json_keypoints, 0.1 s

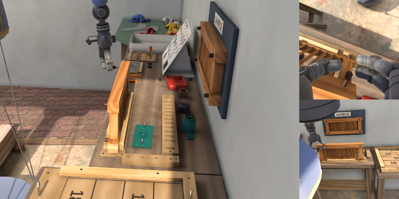R 657 66 154, 12 -4 -99, -31 95 -8, 27, tips 0 -26 158, 15 24 160, -15 24 160. Base. Camera 909 -1468 698, -3 91 -41, 100 5 4
{"arm": {"points": [642.1, 70.5, 272.6, 664.4, 43.1, 155.5, 649.8, 88.0, 151.8], "thumb": [0.0, -25.9, 158.4], "index": [15.2, 24.0, 160.2], "middle": [-15.2, 24.0, 159.9]}, "base": [0.0, 0.0, 0.000]}

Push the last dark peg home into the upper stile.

{"arm": {"points": [619.3, 51.1, 263.7, 657.1, 35.0, 148.4, 650.0, 81.8, 149.3], "thumb": [0.0, -26.4, 158.9], "index": [15.2, 24.0, 160.3], "middle": [-15.2, 24.1, 159.8]}}
